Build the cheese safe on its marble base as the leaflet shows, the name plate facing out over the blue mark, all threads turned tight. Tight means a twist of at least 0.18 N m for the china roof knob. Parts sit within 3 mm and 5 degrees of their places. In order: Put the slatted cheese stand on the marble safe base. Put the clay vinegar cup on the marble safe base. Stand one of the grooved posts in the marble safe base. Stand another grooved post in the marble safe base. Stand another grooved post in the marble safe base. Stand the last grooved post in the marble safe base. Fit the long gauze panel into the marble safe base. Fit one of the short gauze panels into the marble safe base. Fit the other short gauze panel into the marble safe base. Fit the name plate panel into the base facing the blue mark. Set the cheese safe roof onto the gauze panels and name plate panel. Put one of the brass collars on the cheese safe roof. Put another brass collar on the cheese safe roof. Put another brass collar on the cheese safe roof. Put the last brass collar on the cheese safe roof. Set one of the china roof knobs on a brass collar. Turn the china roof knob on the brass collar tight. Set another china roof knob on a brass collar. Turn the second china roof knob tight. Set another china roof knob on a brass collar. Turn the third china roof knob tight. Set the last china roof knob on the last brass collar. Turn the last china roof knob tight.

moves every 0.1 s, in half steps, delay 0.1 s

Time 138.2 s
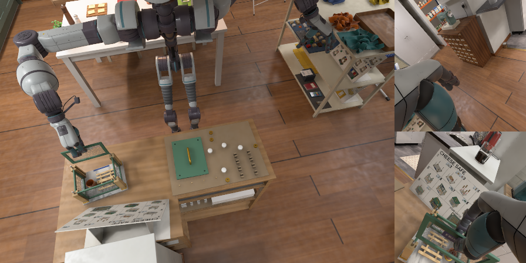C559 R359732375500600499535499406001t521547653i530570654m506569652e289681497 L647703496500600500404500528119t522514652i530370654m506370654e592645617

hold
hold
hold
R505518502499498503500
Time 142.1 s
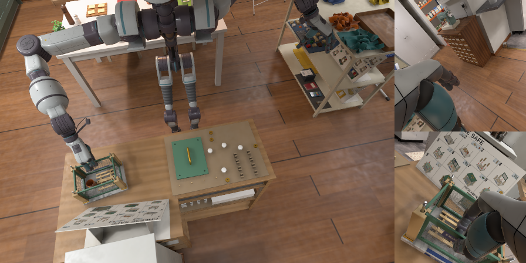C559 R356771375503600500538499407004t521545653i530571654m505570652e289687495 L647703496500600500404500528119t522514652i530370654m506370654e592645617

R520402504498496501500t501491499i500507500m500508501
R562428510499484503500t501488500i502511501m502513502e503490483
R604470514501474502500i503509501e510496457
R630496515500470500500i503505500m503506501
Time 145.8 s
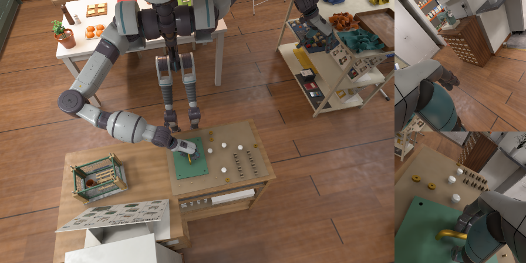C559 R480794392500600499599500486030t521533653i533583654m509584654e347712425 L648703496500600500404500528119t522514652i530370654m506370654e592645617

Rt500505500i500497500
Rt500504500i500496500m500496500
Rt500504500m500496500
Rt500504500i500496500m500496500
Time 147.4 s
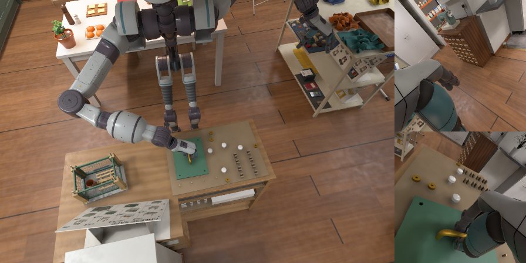C559 R479794392500600499599500486000t521551653i533565654m509566654e347712425 L648703496500600500404500528119t522514652i530370654m506370654e592645617

Rt501511497i499497499m500496499
Rt501512496i499495498m499494498
Rt502514495i498494498m499493497
R500496500t502514494
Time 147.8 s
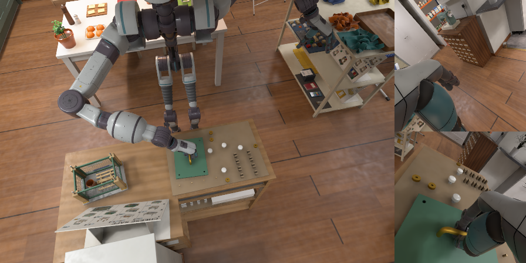C559 R480795392500600499599500486000t521554652i533566654m509566654e347712425 L648703496500600500404500528119t522514652i530370654m506370654e592645617

Rt502515494i499493497
R500496500
hold
Ri498493498
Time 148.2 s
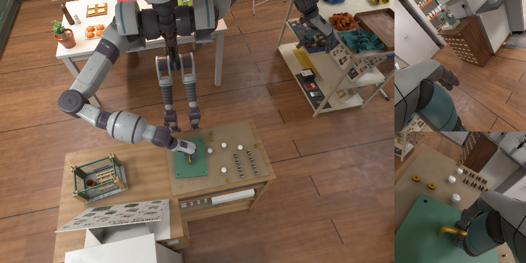C559 R480794392500600499599500486000t522555652i534566653m509565653e347712425 L648703496500600500404500528119t522514652i530370654m506370654e592645617

R500494500
R500474500e496480495
R496448500500502500500e489466496
R477418493500508500500t502515494i498492497m500493497e471456505
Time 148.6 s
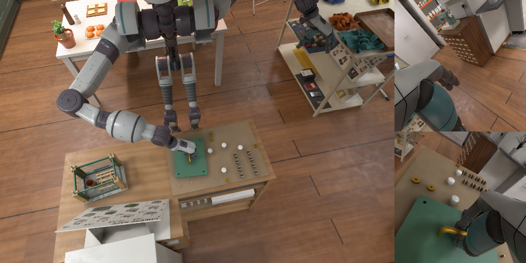C559 R480791392500600499599500486000t521555652i533566654m509565653e347710424 L648703495500600500404500528119t522514652i530370654m506370654e592645617

R455406489500514500500t502518493i498491496m499492496e451452519
R426412480498524501500t503520491i498490495m499490495e432452535
R403426474500530500500t503522491i498489496e419454548
R392436470502534499500i498490496e415462559
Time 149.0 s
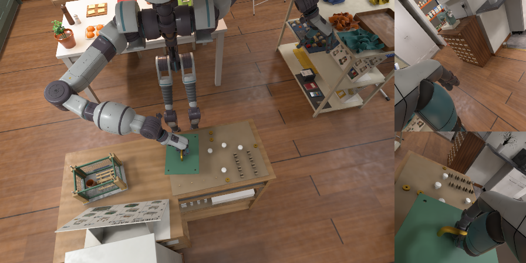C559 R468773389500600498596500473000t521555651i533566653m508565653e337701428 L648703496500600500404500528119t522514652i530370654m506370654e592645617

R391438468500534500500e420466563
R392438470500534500500i497489496m499490495e425466565
R390440471500534500500e433464564
R390438471500534500500
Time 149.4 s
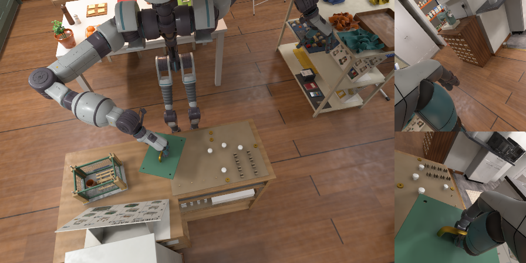C559 R444760382500600498586499449000t521556652i533566654m508565653e320693442 L647703496500600500404500528119t522514652i530370654m506370654e592645617

R390440471500536500500i498488495
R388450470501536502500
R385460469501536502500e454478565
R381476466498538501500t503522490e458482565
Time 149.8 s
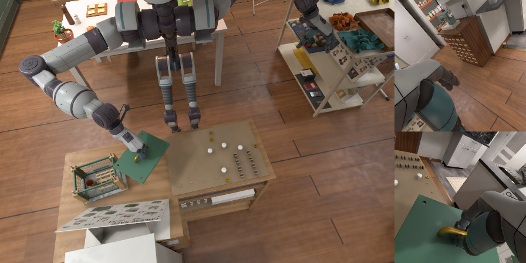C559 R420749376500600499570499429000t521555652i534566654m508565653e307688456 L647703496500600500404500528119t522514652i530370654m506370654e592646617

R379490465498540501500e463492562
R377498466500540500500e465494561
R376498464500538500500e472492553
R377498466498538501500e477496549
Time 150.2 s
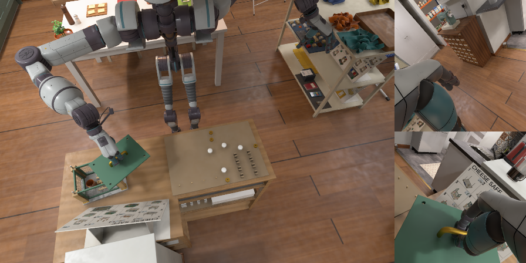C559 R394747369500600499547499412000t521556652i534566654m508565653e299685470 L648703496500600500404500528119t522514652i530370654m506370654e592645617

R379500465498538501500e481496543
R387500468498536501500
R400504473498532501500
R430514480499524503500
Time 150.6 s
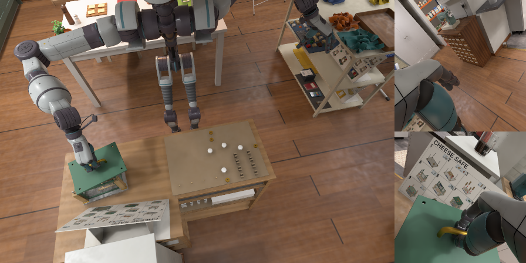C559 R369747362500600498521498402000t521556652i534566654m508565653e294684480 L647703496500600500404500528119t522514652i530370654m506370654e592646617

R459524489499514503500
R485518496
hold
R503498501500500500500
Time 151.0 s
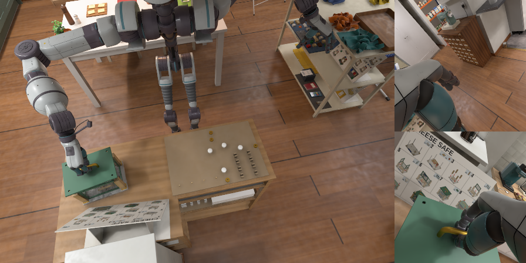C559 R361751360499600498512498401000t521556652i534566654m508565653e293685482 L647703495500600500404500528119t522514652i530370654m506370654e592645617

hold
Rt504521490
hold
hold
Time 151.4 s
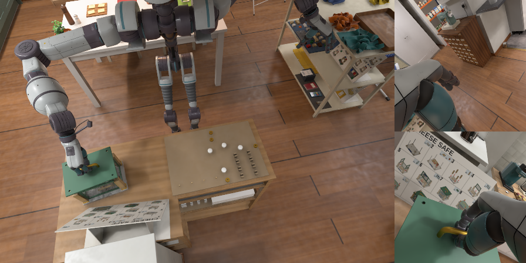C559 R361751360499600498512498401000t521556652i534566654m508565653e293685482 L647703496500600500404500528119t522514652i530370654m506370654e592645617

R502498499
hold
hold
hold
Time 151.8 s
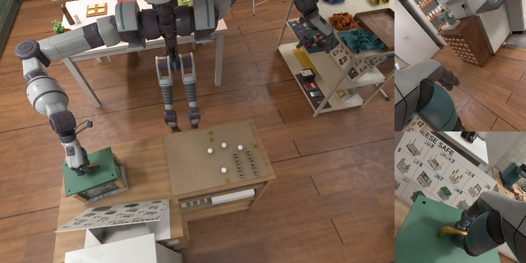C559 R361751359499600498512498401000t521555651i534565654m508565653e294685482 L647703496500600500404500528119t522514652i530370654m506370654e592645617

R501506502499504498500
R501514502500508496500
R501516502502508495500t504521491
R500512500
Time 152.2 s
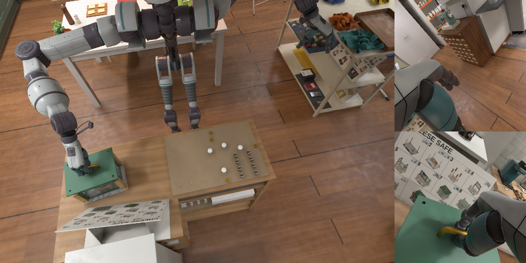C559 R361754360502600499509499400000t521556651i534566654m508565653e294685482 L647703496500600500404500528119t522514652i530370654m506370654e592645617

R501512502
R501512502
hold
hold
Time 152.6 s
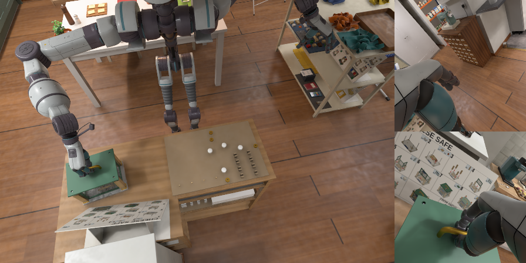C559 R362757360502600499508499400000t522555652i534565654m508564653e294686482 L647703496500600500404500528119t522514652i530370654m506370654e592645617

hold
hold
R500506500
R500512500
R500516500i497488495
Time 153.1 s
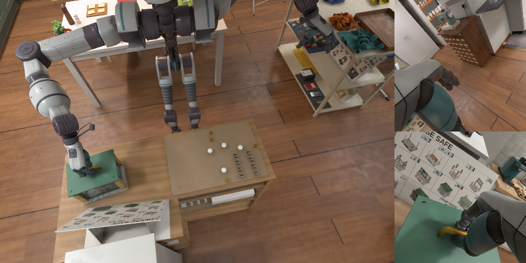C559 R362758360502600499508499400000t522555652i534565654m508564653e294686482 L648703496500600500404500528119t522514652i530370654m506370654e592645617

R500516500
R500516500
R498514501
R498508501
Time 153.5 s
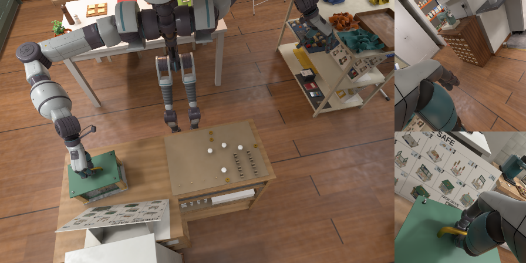C559 R362761360502600499508499400000t521555652i534565654m508564653e294687481 L647703496500600500404500528119t522514652i530370654m506370654e592645617

hold
Rt503522491
hold
R500502500t502516493i498491496m500492496
Rt501505498i499497499m500497499
Rt500499500i500501500m499500500
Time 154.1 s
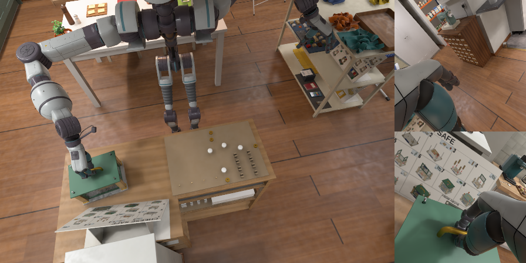C559 R361762360502600499508499400000t521556652i534565654m509564653e294688481 L648703496500600500404500528119t522514652i530370654m506370654e592645617

Rm499501500
Rt500499500i500501500
Ri500501500m500501500
Rt500497500i500503500m500503500
Rt500492500i500507500m501507500
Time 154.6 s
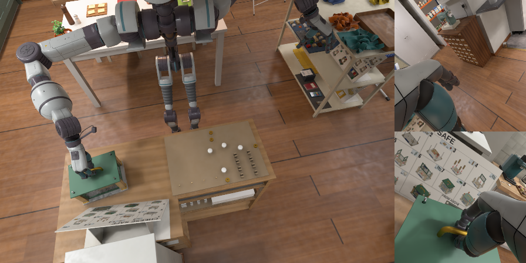C559 R361762360502600499508499400000t522553652i534568654m508566654e294688481 L648703496500600500404500528119t522514652i530370654m506370654e592645617

Rt500487501i501509501m501511501
Rt500481501i500512501m501513501
R500498500t500480501i500510500m500511501
R500484500t500483500i499507500
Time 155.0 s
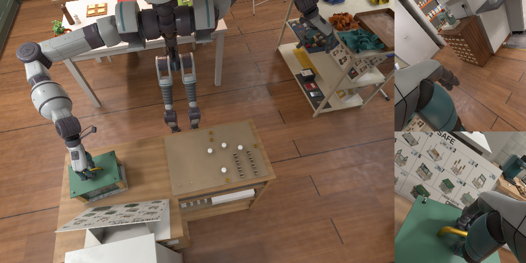C559 R361762360502600499508499400020t522539653i534579655m509579654e294688481 L648703496500600500404500528119t522514652i530370654m506370654e592645617

R500466500t500490500i500503500
R500448500t500501500
R502444499t500506501e497482504
R503452501
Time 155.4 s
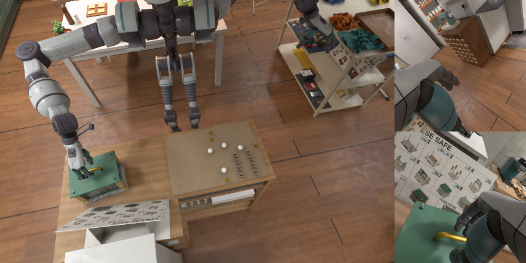C559 R361754360502600499507499400035t522528653i534583655m509584655e294686482 L647703496500600500404500528119t522514652i530370654m506370654e592645617

R502464499
R500482500
hold
hold
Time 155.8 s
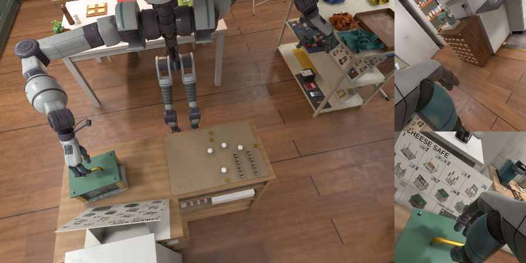C559 R362748360502600499508499400030t522532654i534583655m509584655e293684482 L648703496500600500404500528119t522514652i530370654m506370654e592646617

hold
Rt500495501i499507502m500495497
Rt499482502i496521503m499480483
Rt499466501i492534501m499474463
Rt500463498i493536497m500477452
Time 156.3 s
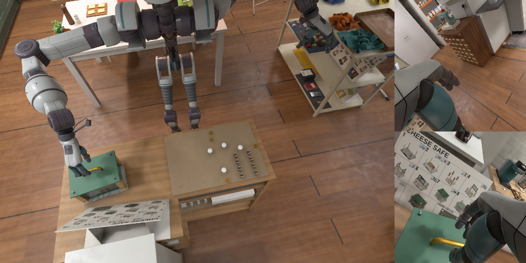C559 R362748360502600499508499400041t521521655i532598658m508569644e293684482 L648703496500600500404500528119t522514652i530370654m506370654e592646617

Rt501473496i493525495m501490462
Rt501485496i495512496m501499478
Rt500493498m500500490
Rm500501495
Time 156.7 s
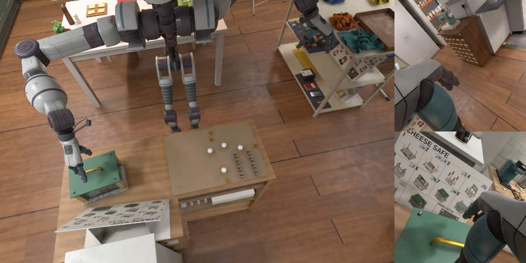C559 R361748360502600499508499400083t522488652i523629653m508554597e293684482 L648703496500600500404500528119t522514652i530370654m506370654e592646617

Rm500500497
hold
Rt500506501i499499500
R517504507500498500500t500510501i499496501
R538510519501496502500t500512501i499493501
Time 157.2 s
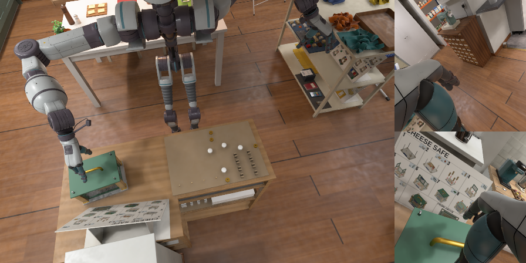C559 R362748360502600499508499400083t521487652i522627654m508554593e293684482 L648703496500600500404500528119t522514652i530370654m506370654e592646617

R567518532501492502500t500511501i500493500
R592522542501488502500t500510500i500493499
R606528549501486502500t500511500i500494498
R612532552504484503500t500510499i500494499e516510464
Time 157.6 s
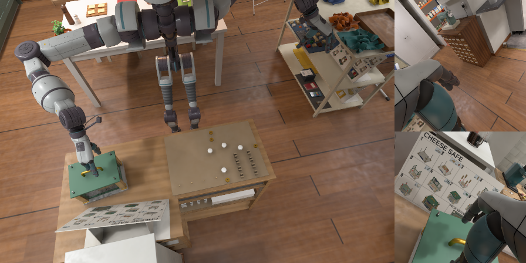C559 R375751366501600499513499401062t521502653i522615656m508554593e294686480 L647703496500600500404500528119t522514652i530370654m506370654e592646616

R615532553504484503500t501510495i500492500e520508455
R615532553503484501500t502511487i500490496e525512450
R616534555503484501500t503511483i501489491e532516442
R615530553503484501500t501506487i502490486
